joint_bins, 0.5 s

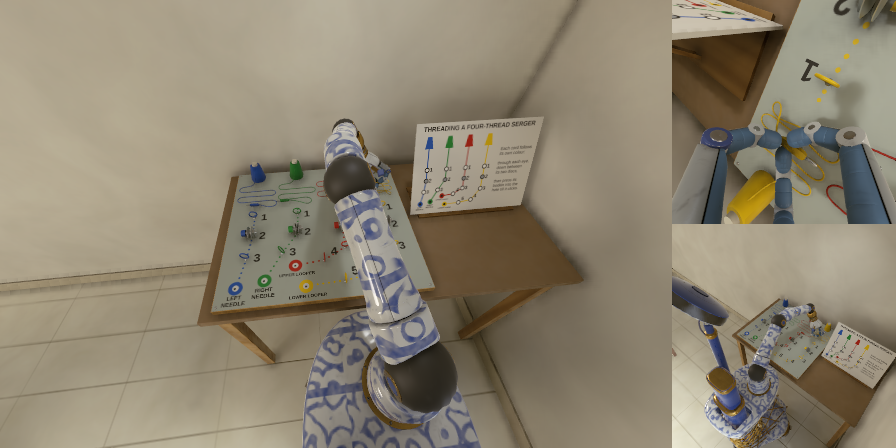R joints -19 57 -31 60 -6 67 -83, 663 -88 826, 0 -52 -86, 8 85 -52, 9, tips 0 -12 131, 12 6 132, -12 6 132. Torso joints 411. Base. Head -7 51. Camera 15 143 1429, 62 -7 -78, -11 -99 0

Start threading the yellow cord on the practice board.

131 129 121 113 146 137 183 13 128 128 128 128 128 128 128 128 128 128 128 128 128 128 128
